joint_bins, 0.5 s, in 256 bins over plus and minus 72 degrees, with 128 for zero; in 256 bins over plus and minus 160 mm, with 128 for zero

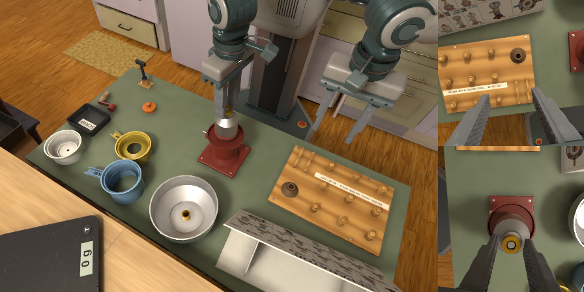R joints 134 -4 -134 97 -38 52 161, 540 59 207, 0 0 -100, 99 -13 0, 38. L joints 121 56 -108 117 108 -90 59, 511 310 246, 0 0 -100, 1 -100 0, 63. Torso joints 531. Base. Camera 970 275 716, -51 -28 -82, -50 87 2

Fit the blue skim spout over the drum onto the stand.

130 131 129 125 130 134 125 75 128 128 128 128 128 128 128 125 128 128 128 128
